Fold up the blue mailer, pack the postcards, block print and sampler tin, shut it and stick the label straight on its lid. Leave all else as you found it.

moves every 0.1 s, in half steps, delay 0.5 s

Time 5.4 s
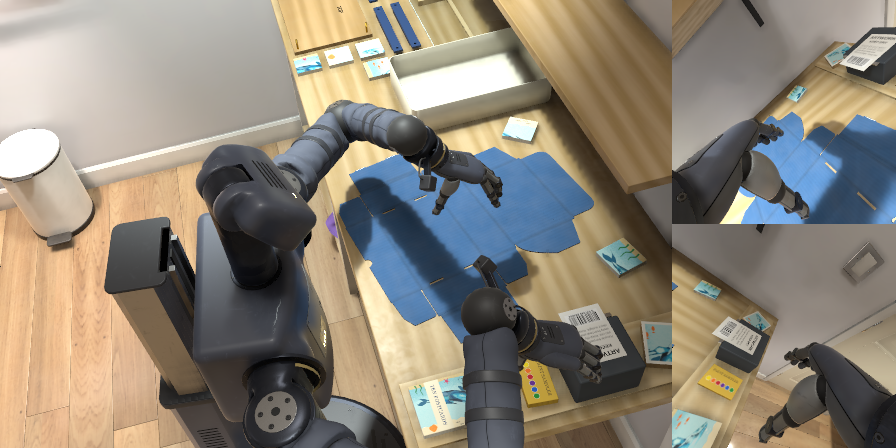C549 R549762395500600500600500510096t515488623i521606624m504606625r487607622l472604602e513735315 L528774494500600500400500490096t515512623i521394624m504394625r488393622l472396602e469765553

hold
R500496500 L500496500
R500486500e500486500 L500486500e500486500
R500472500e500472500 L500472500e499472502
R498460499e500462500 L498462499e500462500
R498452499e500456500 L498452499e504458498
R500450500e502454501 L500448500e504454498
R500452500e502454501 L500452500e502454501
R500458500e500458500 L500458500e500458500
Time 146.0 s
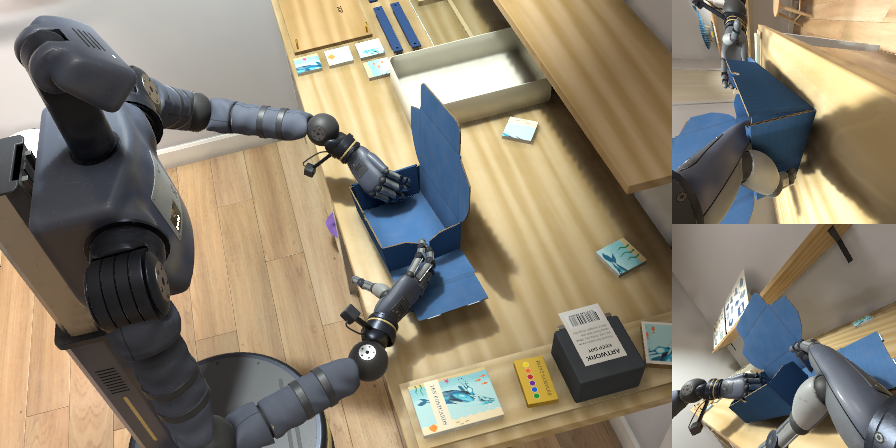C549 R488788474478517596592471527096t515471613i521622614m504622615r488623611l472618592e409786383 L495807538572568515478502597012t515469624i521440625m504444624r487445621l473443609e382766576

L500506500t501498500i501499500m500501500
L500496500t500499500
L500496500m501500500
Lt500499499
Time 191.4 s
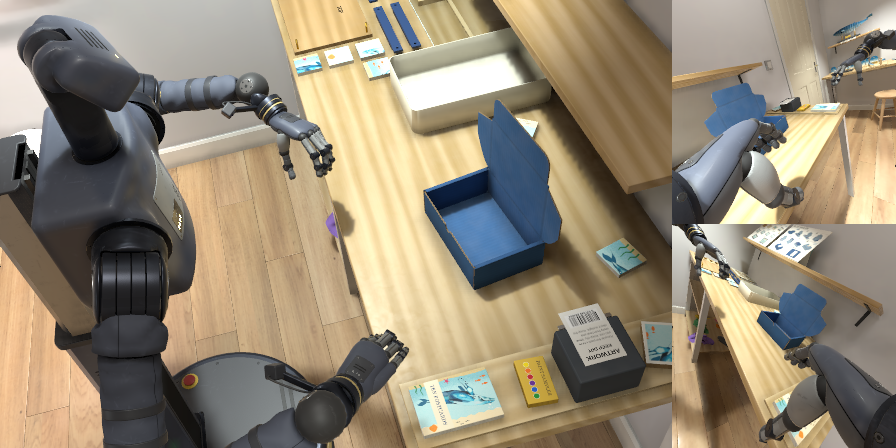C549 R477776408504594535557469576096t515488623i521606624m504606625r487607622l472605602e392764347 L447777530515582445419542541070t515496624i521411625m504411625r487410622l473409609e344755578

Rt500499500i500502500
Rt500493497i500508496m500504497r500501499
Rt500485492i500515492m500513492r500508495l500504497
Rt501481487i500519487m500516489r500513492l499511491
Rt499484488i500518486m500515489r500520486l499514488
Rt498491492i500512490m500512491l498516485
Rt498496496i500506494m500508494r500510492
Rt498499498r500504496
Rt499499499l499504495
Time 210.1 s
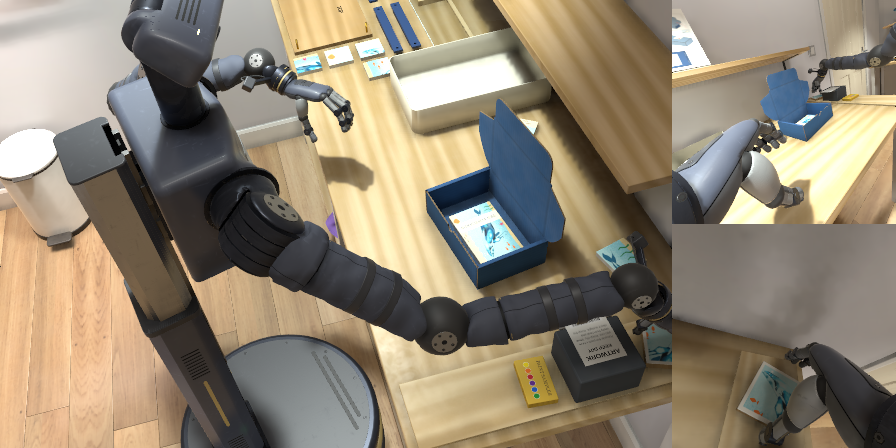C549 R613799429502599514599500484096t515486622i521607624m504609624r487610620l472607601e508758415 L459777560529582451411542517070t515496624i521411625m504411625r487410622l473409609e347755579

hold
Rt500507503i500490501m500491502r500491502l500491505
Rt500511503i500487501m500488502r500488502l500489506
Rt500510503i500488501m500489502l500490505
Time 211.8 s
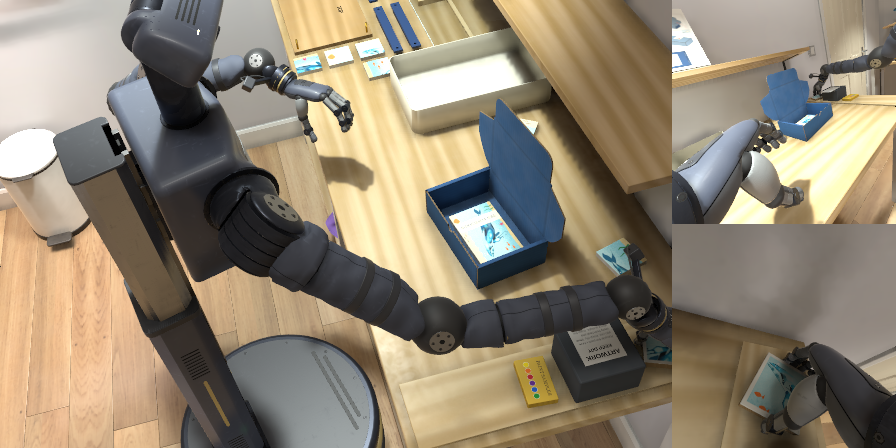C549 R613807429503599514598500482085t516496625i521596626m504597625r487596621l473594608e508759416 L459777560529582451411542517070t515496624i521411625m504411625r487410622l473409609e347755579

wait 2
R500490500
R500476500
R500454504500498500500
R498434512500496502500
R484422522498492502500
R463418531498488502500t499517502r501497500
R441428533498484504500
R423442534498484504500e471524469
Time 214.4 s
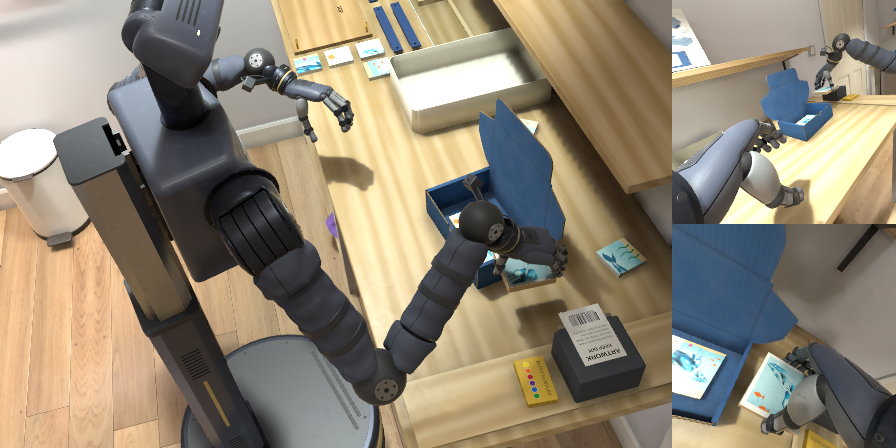C549 R550781462496599511598502520085t516496625i521596626m504596625r487596622l473594608e480778405 L459777560529582451411542517070t515496624i521411625m504411625r487410622l473409609e347755579

R486508588502492498500
R489506564502494498500
R493504538
R496502514
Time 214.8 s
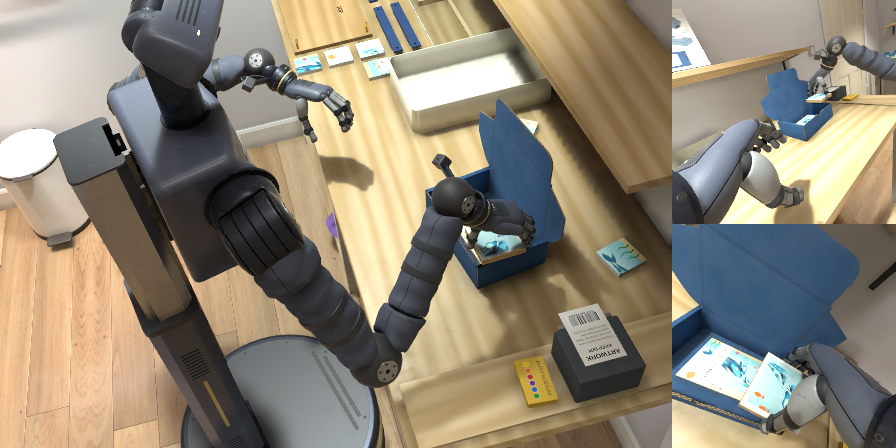C549 R540784483495599512596501528085t516496625i521596626m504596625r487596622l473594608e480781417 L459777560529582451411542517070t515496624i521411625m504411625r487410622l473409609e347755579

R498500502
hold
hold
R502504500500498500500
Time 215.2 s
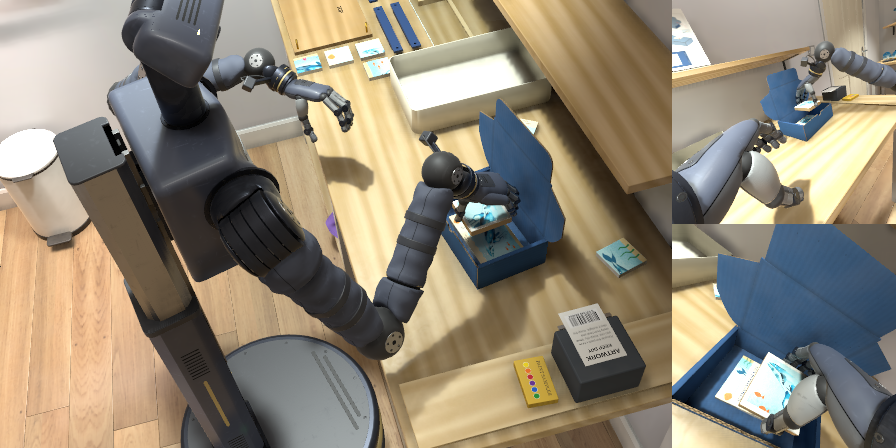C549 R537786502495599512594500534085t516496625i521596626m504596625r487596622l473594608e482782429 L459777561529582451411542517070t515496624i521411625m504411625r487410622l473409609e347755579

R504514502
R506536502500498500500
R506558502
R506564502
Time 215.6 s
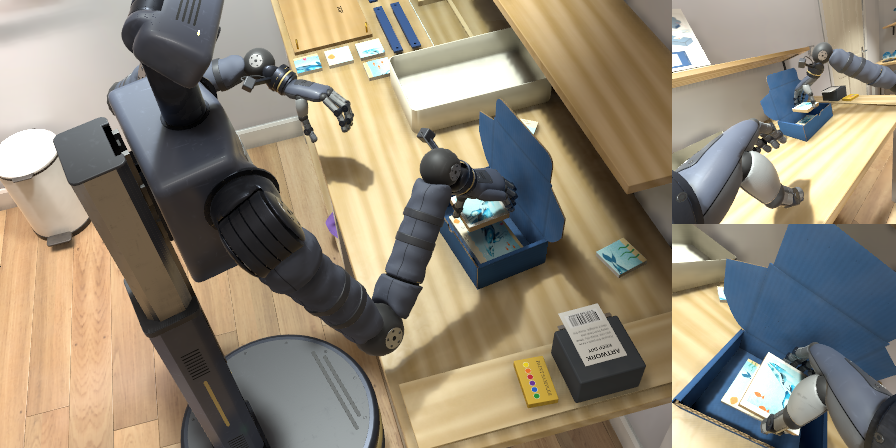C549 R536786504495599513594500534085t516496625i521596626m504596625r487596622l473594608e482782431 L459777560529582451411542517070t515496624i521411625m504411625r487410622l473409609e347755579

R504560502
R502542500
R500524500
R500514500
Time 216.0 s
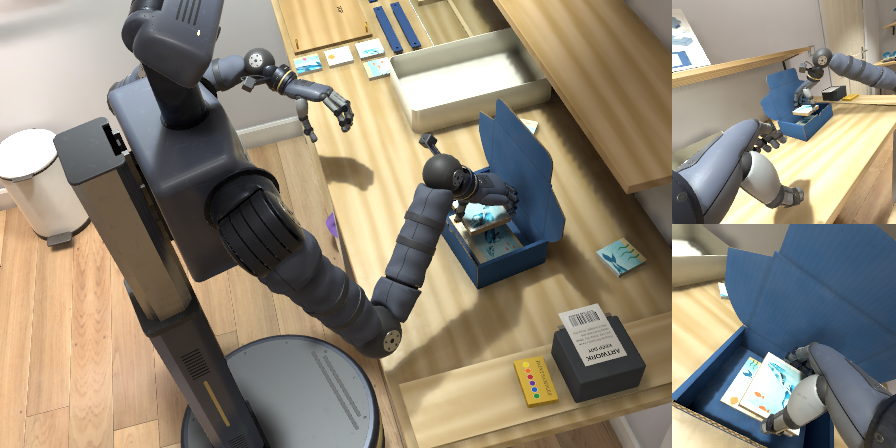C549 R537792504495599513593500536085t516496625i521596626m504596625r487596622l473594608e480782430 L459777560529582451411542517070t515496624i521411625m504411625r487410622l473409609e347755579

R500510500
R500506500
hold
Rt498516501
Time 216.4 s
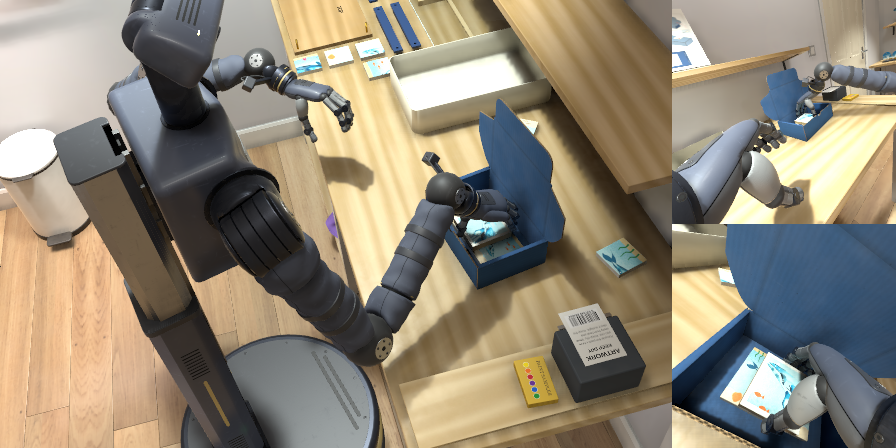C549 R538803505495599513593500536085t516496625i521596626m504596625r487596622l473594608e476784427 L459777560529582451411542517070t515496624i521411625m504411625r487410622l473409609e347755579

hold
Rt499512501i500493501m500496500
Rt500504501i500498500m500499500r500499500
Rt501499500i500501500m500501500r500501500l500501500
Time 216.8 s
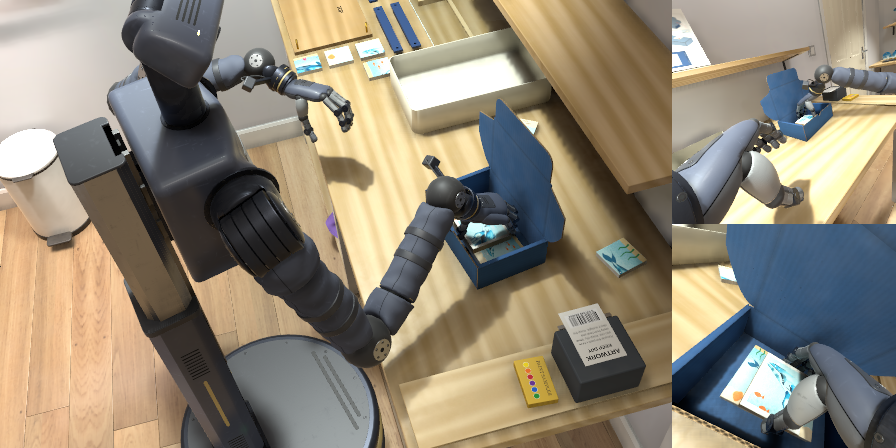C549 R538805505495599513593500536085t516496625i521596626m504596625r487596622l473594608e475784427 L459777560529582451411542517070t515496624i521411625m504411625r487410622l473409609e347755579

Rt501498500i500503500m500502500r500502500l500502499
Rt500498500m500504500r500504500l500503499
Rt500497500i500503500m500504500r500504500l500505498
Rt500499500i500503500m500505500r500505500l499506497
Rt500499500i500503500m500503500l499506497
R500498500
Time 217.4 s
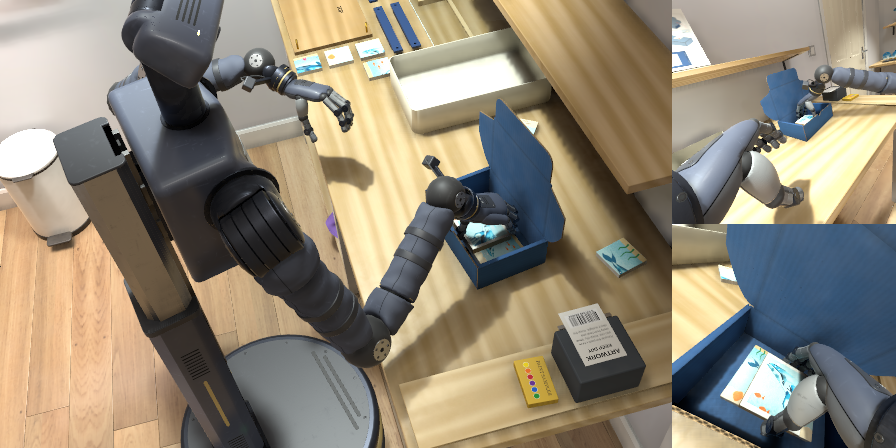C549 R538805505495599513593500536089t515494624i521597626m504597625r487597622l473594608e475785427 L459777560529582451411542517070t515496624i521411625m504411625r487410622l473409609e347755579

R500488500
R500472500
R496450498i500502499
R492432496
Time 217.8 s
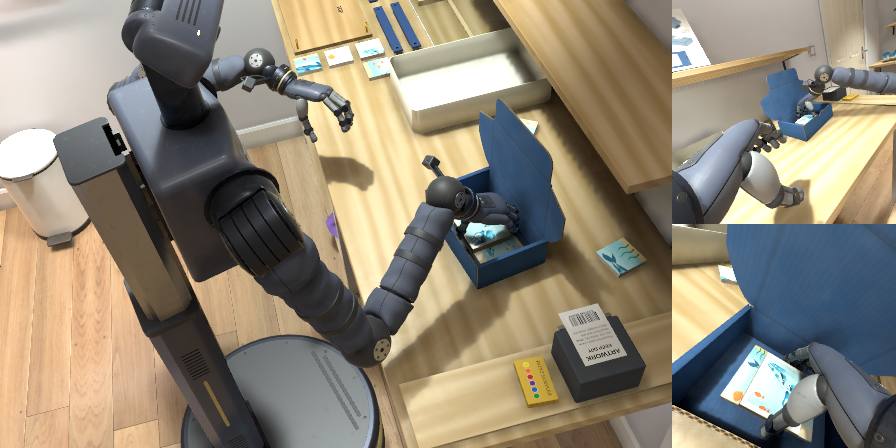C549 R538805505495599513593500536096t516491624i521602625m504603625r487602622l473598606e475785427 L459777560529582451411542517070t515496624i521411625m504411625r487410622l473409609e347755579

R492428490500496498500
R496432480498492496500
R499440460494484492500
R501450440492474488500
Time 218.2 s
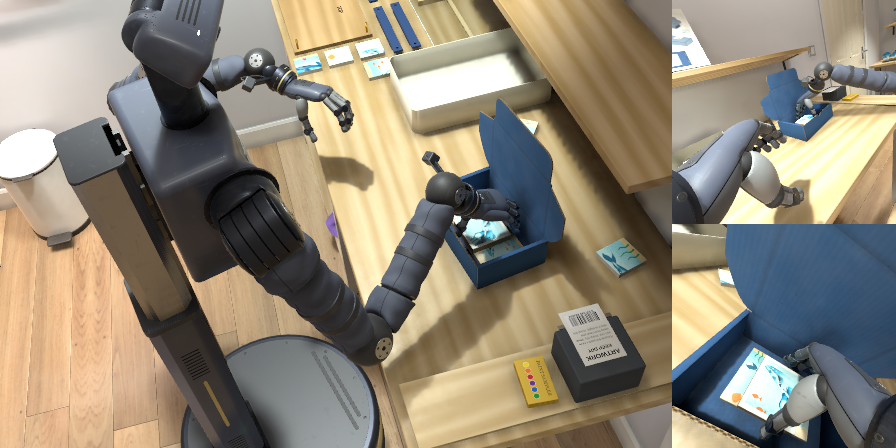C549 R538801505495599513593500536096t515490624i521601626m504603625r487603622l472601604e476784427 L459777560529582451411542517070t515496624i521411625m504411625r487410622l473409609e347755579

R505462428492470486500
R504474424490468484500
R504484424490468484500
R506490422492468484500
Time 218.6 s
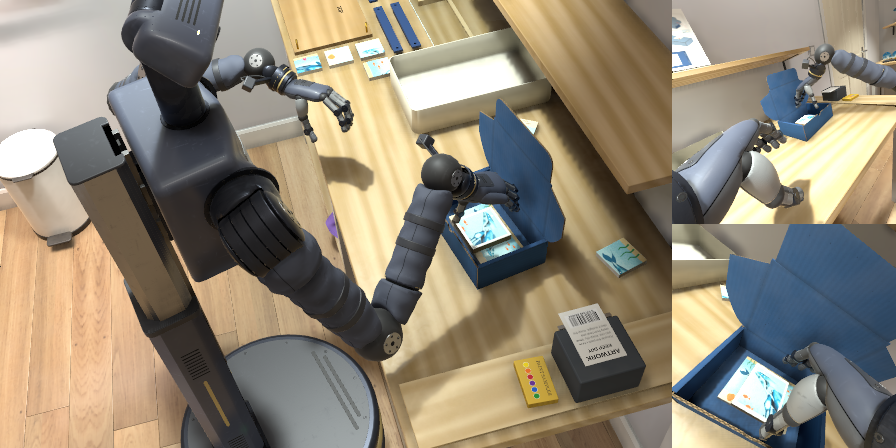C549 R537785501497599512592498540095t515490624i521599626m504603625r487603622l472601604e481782428 L459777560529582451411542517070t515496624i521411625m504411625r487410622l473409609e347755579

R508496422492468484500
R506502420490468484500
R506504420490468484500
R508506420490468484500
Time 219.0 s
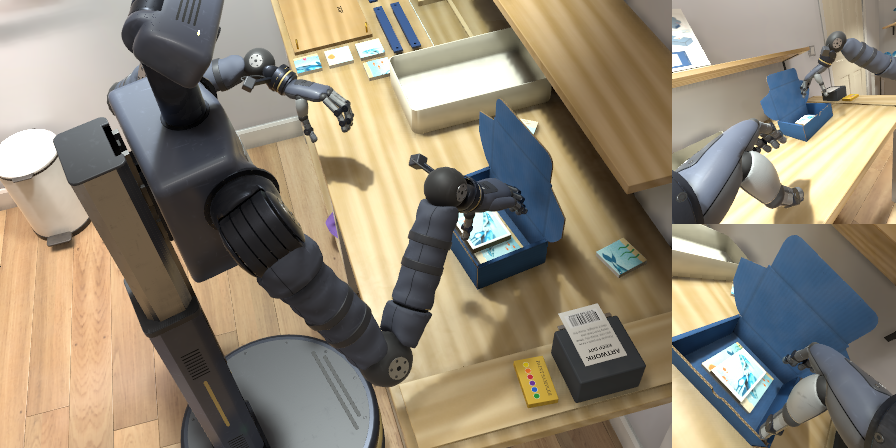C549 R538778485507600505580492560095t515490624i521599626m504603625r487603622l472601604e484779413 L459777560529582451411542517070t515496624i521411625m504411625r487410622l473409609e347755579

R508508420490468484500
R508510418492468484500
R508512418492468484500
R508516420490468484500
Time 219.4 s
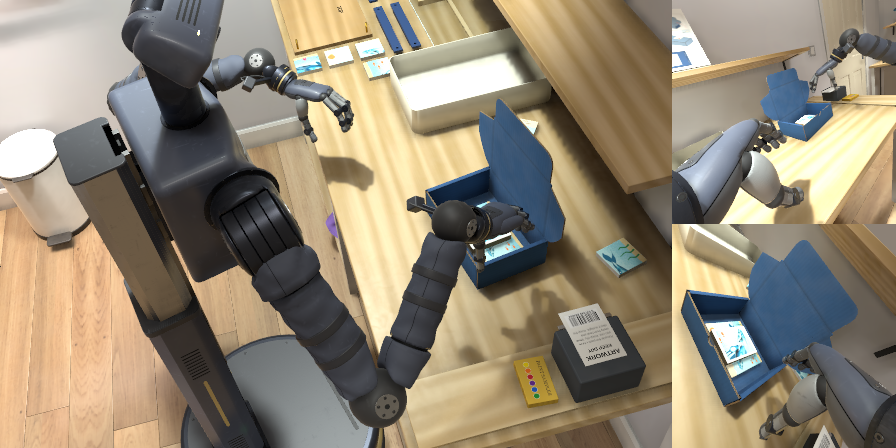C549 R540777468518598501561488578095t515490624i521599626m504603625r487603622l472602604e481772392 L459777560529582451411542517070t515496624i521411625m504411625r487410622l473409609e347755579

R508518422490468484500
R510522422490468484500
R510530424490468484500
R511538426490468482500
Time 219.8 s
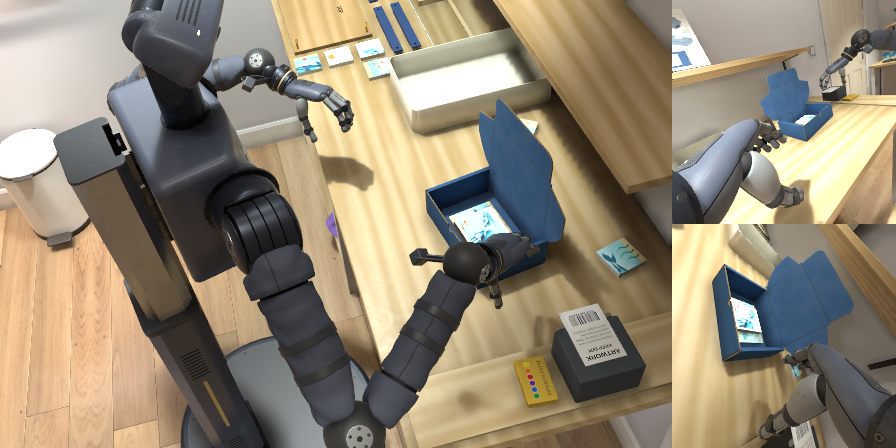C549 R542779450530595500538487591095t515490624i521599626m504603625r487603622l472602604e472761372 L459777560529582451411542517070t515496624i521411625m504411625r487410622l473409609e347755579

R513550428490468482500
R515558432490470484500
R513554452490478490500
R509544472494486494500
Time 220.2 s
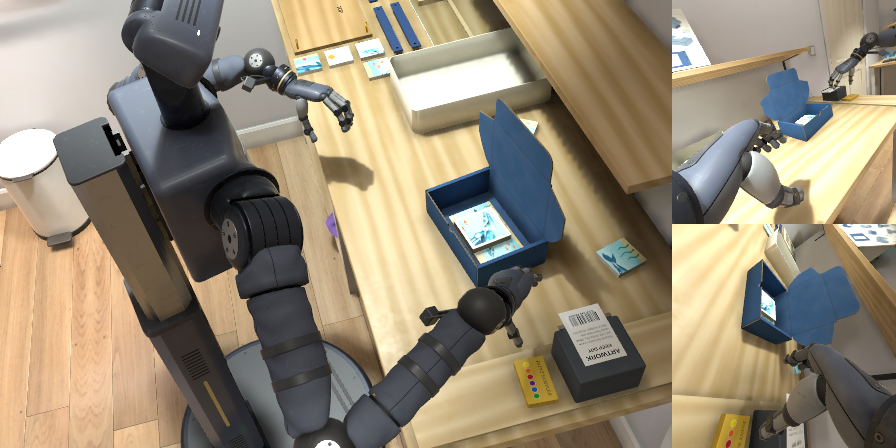C549 R545783433541591502514491599095t515490624i521599626m504603625r487603622l472602604e463752362 L459777560529582451411542517070t515496624i521411625m504411625r487410622l473409609e347755579

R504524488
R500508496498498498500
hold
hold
